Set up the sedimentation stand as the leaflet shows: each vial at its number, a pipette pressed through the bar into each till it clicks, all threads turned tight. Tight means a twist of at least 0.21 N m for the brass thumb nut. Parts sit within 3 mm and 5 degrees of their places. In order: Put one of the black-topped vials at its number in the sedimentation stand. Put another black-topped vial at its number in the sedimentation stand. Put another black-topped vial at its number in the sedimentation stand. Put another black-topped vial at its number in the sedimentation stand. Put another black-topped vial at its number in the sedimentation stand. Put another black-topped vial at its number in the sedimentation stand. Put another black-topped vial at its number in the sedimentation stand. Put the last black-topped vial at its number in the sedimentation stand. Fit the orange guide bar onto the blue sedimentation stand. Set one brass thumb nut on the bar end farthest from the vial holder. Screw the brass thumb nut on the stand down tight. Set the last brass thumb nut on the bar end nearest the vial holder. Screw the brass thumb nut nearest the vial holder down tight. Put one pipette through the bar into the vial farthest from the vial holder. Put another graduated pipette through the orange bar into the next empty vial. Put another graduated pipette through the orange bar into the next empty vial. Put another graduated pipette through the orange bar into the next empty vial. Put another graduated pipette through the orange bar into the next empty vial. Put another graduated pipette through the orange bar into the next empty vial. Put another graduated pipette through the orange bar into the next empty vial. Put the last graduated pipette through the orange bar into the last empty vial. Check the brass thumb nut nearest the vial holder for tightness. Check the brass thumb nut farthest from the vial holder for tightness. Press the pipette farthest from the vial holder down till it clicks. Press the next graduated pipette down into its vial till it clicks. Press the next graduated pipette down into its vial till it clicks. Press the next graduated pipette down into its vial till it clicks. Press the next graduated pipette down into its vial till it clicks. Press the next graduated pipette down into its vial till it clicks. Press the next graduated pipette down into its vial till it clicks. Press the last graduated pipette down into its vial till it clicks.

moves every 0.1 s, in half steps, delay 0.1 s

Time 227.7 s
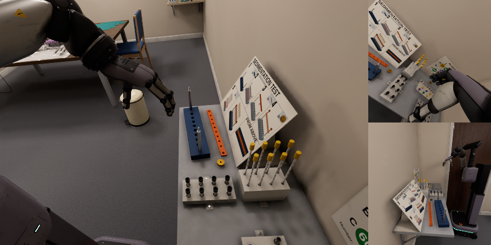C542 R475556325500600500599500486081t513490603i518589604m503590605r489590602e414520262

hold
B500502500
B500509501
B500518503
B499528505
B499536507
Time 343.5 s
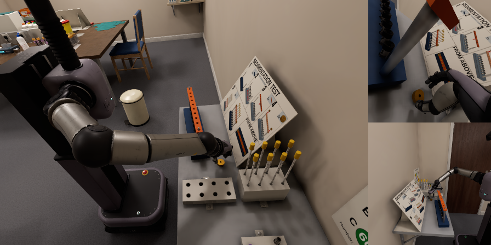C542 R521648356501600500576499565040t513513604i520565605m505565605r492534556e445570312

R497500500498500501500
R498500501
hold
hold
R498508501
R498516501
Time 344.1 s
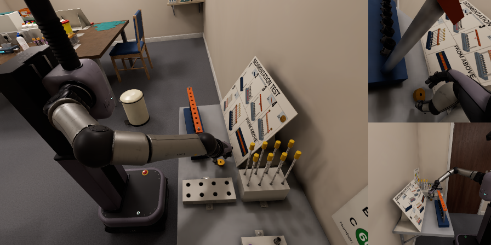C542 R521649356500600500576500565040t513513604i520565605m505565605r492534556e445570312

R498524501
R498526501
R500522503
R500516503
hold
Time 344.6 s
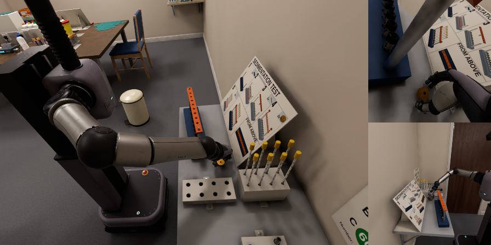C542 R521653356500600500576500565040t513513604i520565605m505565605r492534556e447572313

hold
hold
Rt500504500i500496500m500496500
Rt500505500i500495500m500495500
Ri500495500
Rt500504500i500495500m500495500
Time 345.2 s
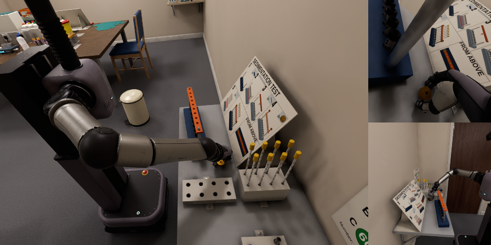C542 R521654356500600500576500565033t513516604i520562605m505562605r492534556e447573313

Rt500504500i500495500m500495500
Ri500495500
Rt500499500i500495500
Ri500495500m500501500
Rt500503500i500499500m500499500
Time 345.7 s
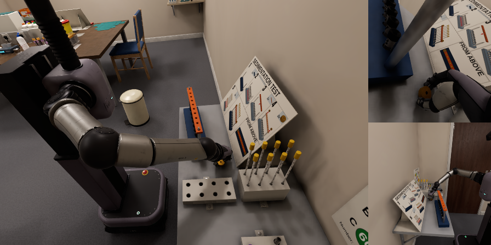C542 R521654356500600500576500565026t513518605i520555606m505557605r492534556e447573313

Rt501509499i499499499m500497499r500500499
R498496501r500500497
R498478501t500507499e491496492
R500456506i500497499
R498428523t500507498i500496499m500496499r500500498
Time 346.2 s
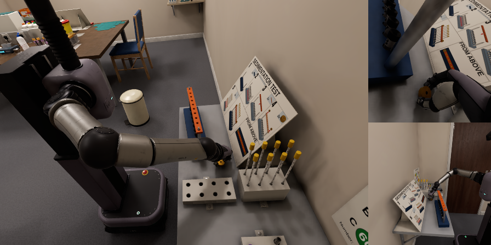C542 R521653356500600500576500565024t513520605i520556605m505557605r492534553e446572312

R499406545500504500500t500508498r500500498
R497392574500506500500t500509498i499496499m500495498r500500498
R496388596500508500500t500510498i499495499r500500498
R490390611500510500500t501511498m500494498r500500498e510410552
R481396619500512500500r500500498
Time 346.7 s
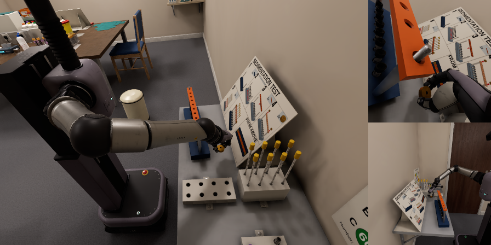C542 R521635367500600500578500563024t513520604i520555605m505557605r492534550e447559317

R471402625500512500500r500501498
R462408630500512500500
R455412631500514500500
R449416634500514500500e487408595
R445420632500514500500r500501499e480416596
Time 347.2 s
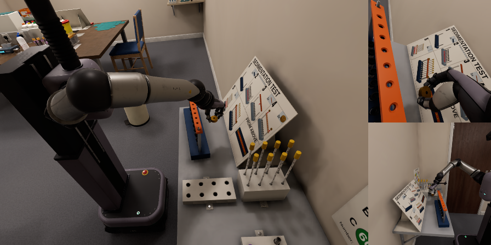C542 R517619388500600500582500557023t513520604i520555605m505557605r492535548e447544329

R442422632500514500500e476426597
R441424633500514500500e473432600
R439428634500514500500e470442600
R437436639500512500500e473452603
R436450637500512500500e472462606
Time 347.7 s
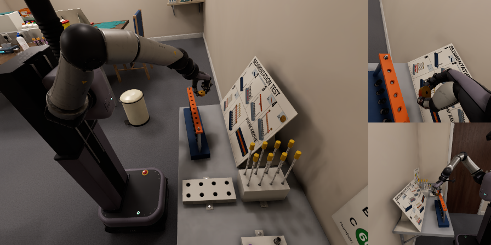C542 R505603415500600500587500549023t513520604i520555605m505557605r492536547e442527352

R439478632500510500500e478474609
R444510619e482486608
R459538588502504499500e489498591
R475554553
R488558523503502500500
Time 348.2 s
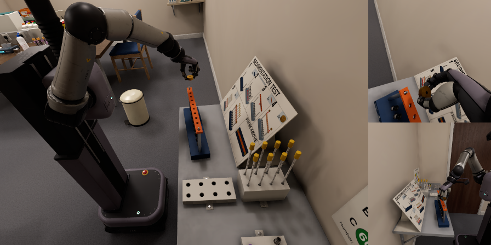C542 R495602437500600499590500544023t513520604i520555605m505557605r492536547e439524371

R495554507
R497538503
R497520500500500500500
R498508501
hold
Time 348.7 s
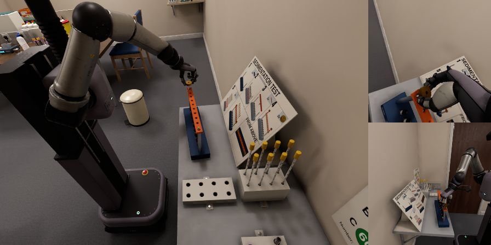C542 R494610439500600500590500543023t513520604i520555605m505557605r492536547e439525376

hold
Rt500510497r500501500
hold
R499498498
R497500497
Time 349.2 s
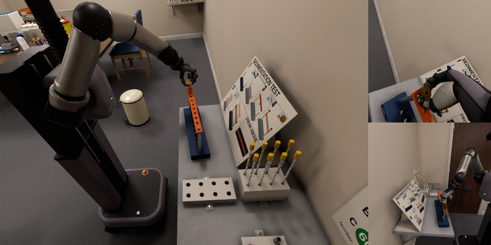C542 R494610439500600500590500543023t513520604i520555605m505557605r492537547e439525376

R499504496
R497508497
R499512498
R497514500
R498514501
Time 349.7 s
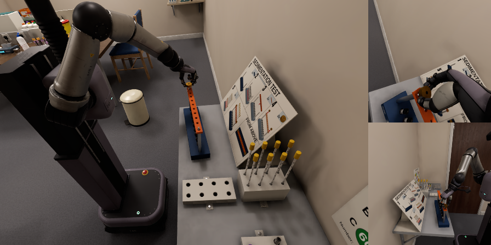C542 R494612439500600500590500543023t513520604i520555605m505557605r492537547e438525377

R498512501
hold
hold
hold
hold
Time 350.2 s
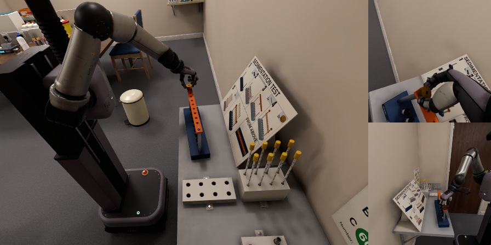C542 R494614439500600500590500543023t513520604i520556605m505557605r492537547e438526378

R497500500t500511498i500494499e512504490
Re531514468
Rm500493498e549528447
Ri499494498e563542432
Re568554428
Rt500510498m500493498e569564430
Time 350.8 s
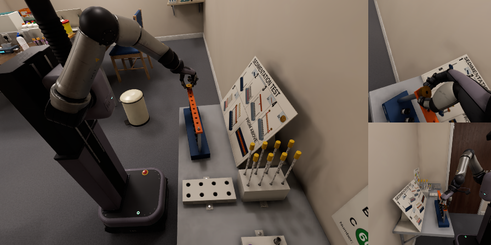C542 R494614439500600500590500543023t513521604i521555606m505557605r492537547e444528372

R499500498500502500500t500504499i499498500m500497499e554556446
R499500498500504500500t500501500i500500501m500499500e534538468
R499500498500534500500e509512513
R500500500500578500500t500501500i500499500m500499500
R500500500500618500500e480492602
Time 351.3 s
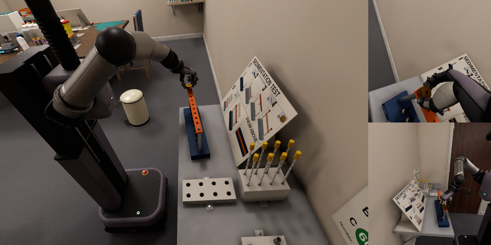C542 R494614438500600500593500537025t513520604i521557606m505558606r492537547e452537366

R501500502499644498500e481506619
R500500500499652498500i500498499e490526620
R498500501499656498500e499548615
R497498500499656498500t501503499i500498499e520580596
R496498501499654498500t501502499i500501499m500501499e535610578
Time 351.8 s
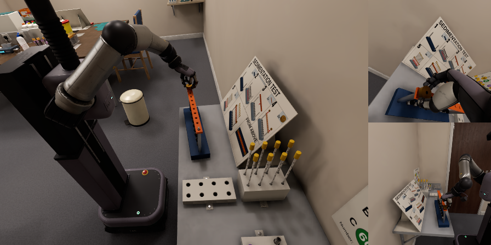C542 R495614438500600500585501448025t512519605i521555605m505558606r492537547e451541387

R493498498497624500500t501498499i499504499m500504499e536604551
R490500495498580501500t501497500i499505500m500504499
R492500494497508500500i499505500
R495498494499440498500m500501500e509476455
R497498497500386500500i500503500r500499501e510452420
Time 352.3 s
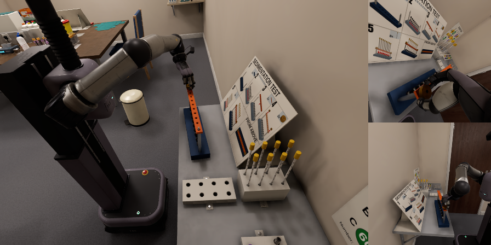C542 R494614438500600500543500409032t513517604i520561605m506563605r492537547e456553391

R499498498500358500500i500501500m500499500r500499504
R499498498500346500500e512456382
R497498500500342500500i500499500r500499505
R496498501500340500500r500499504e514492364
R496498501500342500500t500501500m500499500r500498504
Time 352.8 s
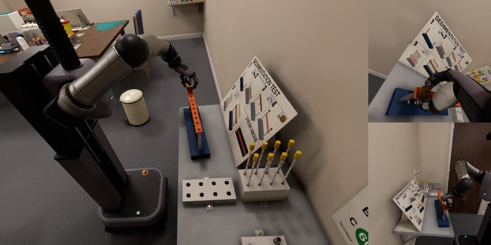C542 R494614438500600500595500468033t513517604i520562605m506562605r492535551e457545375

R497498500502374499500t500504500i500496500m500496500r500499503
R497498500
Rt499504500i500496500m500496500
R497498503500490500500t500501500i499500500m499500500e504508489
R498498501500532500500t500505499i499498500m500498499r500500498e500498521
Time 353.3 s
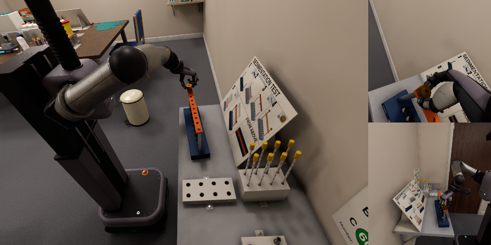C542 R494614438500600500591500542026t513520604i520559605m505558605r492534556e459547357

R498498501498578501500t501510498i499496499m500496499
R498500501500620500500t501510498i500495499r500500497e490484601
R497498503499642498500t501511498i500494499m500494499
R498498501499652498500i499494499m500494498r500500498e486508628
R498498501499656498500t502512497i499494499r500500498
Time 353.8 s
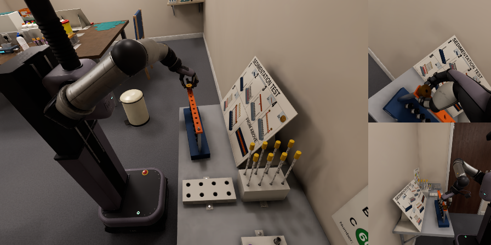C542 R494614438499600500599501485024t512522604i520558605m505558605r492534553e458545373

R498500501499658498500r500500498e488544621
R496498501499656498500t502511497i500496499r500500498
R496498501497626500500t501505499i500498500m500498500r500500499
R496498501497580500500t500499500i500501500m500501500r500500501
R497498500499514498500t500498500i500502500m500502500e501510510
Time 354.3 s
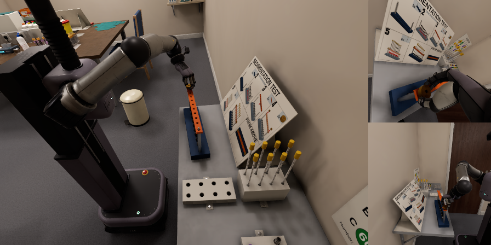C542 R494614438500600500550501414024t512521604i520558605m506557605r492534550e456552390

R497498500500452500500t500497500i500503500m500503500
R499498498500408500500
R499498498500386500500r500500501e507454420
R499498498500376500500t501499500r500500502
R497500500500374500500m500501500r500500503e512468400
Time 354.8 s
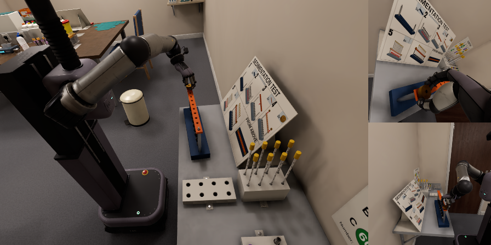C542 R494614438500600500567500426030t511518604i520561605m506561605r492534552e456549386

R497498500500372500500r500500503
R496498501500372500500e514492390
R497498500500372500500i500501500
R497498500500374500500t500501500i500498500m500498500
R497498500502400499500t501502500i500499500m500499500
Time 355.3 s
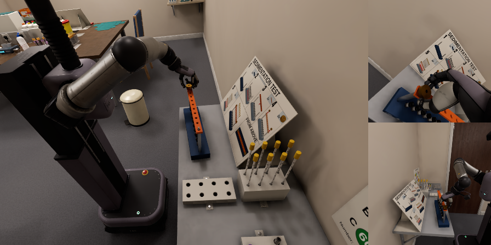C542 R494614438500600500600500500031t512517604i520561605m506562605r492534555e458545367

Rt501506499i499497499m499497499r500500499
R498498501t500504500i500497500m500496500r500500501
R498500501500494500500t500502500i500498500m500498500r500500501
R498500501500532500500t500506499i500496499m500497499r500500499e501498523
R498500501498578501500t501511497i499494498m500495498r500500497
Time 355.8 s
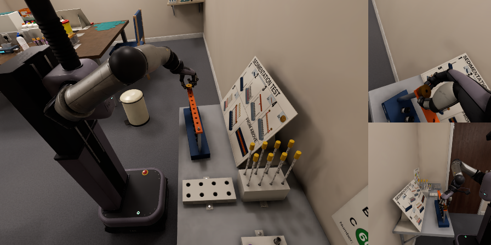C542 R494614438500600500591500541026t513520604i520559605m505559605r492534556e459547357

R498500501500618500500
R498498501499642498500t502511497i499494499m500494498r500500498e487494622
R498498501499652498500r500500498
R498498501499656498500t502511498r500500498e488528627
R497498500499658498500r500500498
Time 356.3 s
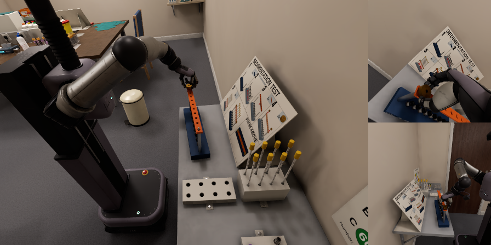C542 R494614438499600500594501466024t512521604i520558605m506558604r492534552e457546378

R497498500499656498500e489558613
R496498501499624498500t502512497m499496499r500500498
R496498501499578498500
R497498500499538498500
Rr500501498
